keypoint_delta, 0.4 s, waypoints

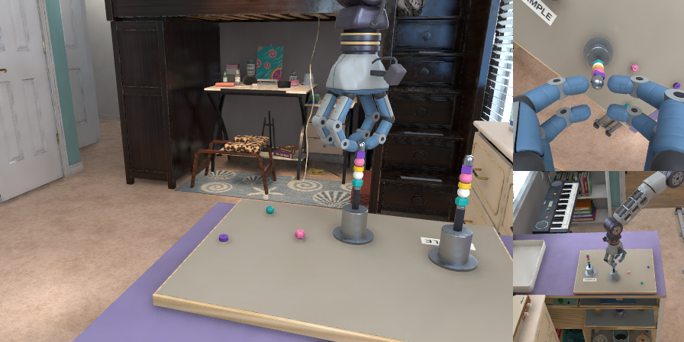R 157 166 649, 0 100 -1, -88 0 -47, 18, tips 18 -17 131, 18 17 131, -18 17 131, -18 -17 131. Base. Camera 334, 0 30 95, 100 0 0

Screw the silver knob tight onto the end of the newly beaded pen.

R490500488477500515527500486t500500500i500500500m500500500r500500499 B500500500
